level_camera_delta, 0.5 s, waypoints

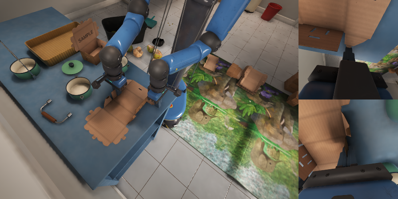R -101 565 388, 1 100 2, -81 0 58, 5. L 101 579 334, 14 99 -10, 59 0 81, 0. Base. Camera 593, 9 85 53, 99 -10 0

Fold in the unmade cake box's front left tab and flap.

R500501500499500501495 L495495503 B500500500
